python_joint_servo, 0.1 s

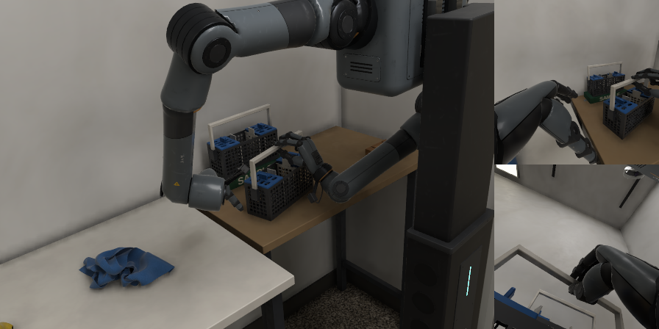R joints -7 0 -61 63 31 83 -40, 395 70 188, 98 22 3, -2 -4 100, 6, tips 16 35 123, 24 57 125, 6 58 124, -14 43 56. L joints 1 100 -68 101 -130 -46 -126, 312 349 179, 21 -61 -77, -95 6 -31, 96, tips 17 13 122, 29 -106 123, 6 -107 125, -18 -107 121. Torso joints 910. Camera -555 944 741, 71 -56 -42, -65 -76 -10
right.servo_j([-0.120, -0.007, -1.065, 1.103, 0.542, 1.453, -0.706])
right.gripper.move(0.006)
right.move_thumb(0.016, 0.035, 0.123)
right.move_index(0.024, 0.057, 0.125)
right.move_middle(0.006, 0.058, 0.124)
right.move_ring(-0.014, 0.043, 0.056)
left.servo_j([0.021, 1.739, -1.187, 1.761, -2.264, -0.799, -2.194])
left.gripper.move(0.096)
left.move_thumb(0.017, 0.013, 0.122)
left.move_index(0.029, -0.106, 0.123)
left.move_middle(0.006, -0.107, 0.125)
left.move_ring(-0.018, -0.107, 0.121)
torso.move(0.910)

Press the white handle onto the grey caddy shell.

right.servo_j([-0.108, -0.023, -1.065, 1.054, 0.554, 1.464, -0.697])
right.gripper.move(0.000)
right.move_thumb(0.024, 0.072, 0.103)
right.move_index(0.022, 0.031, 0.112)
right.move_middle(0.006, 0.039, 0.114)
right.move_ring(-0.013, 0.043, 0.057)
left.servo_j([0.025, 1.737, -1.187, 1.756, -2.269, -0.796, -2.185])
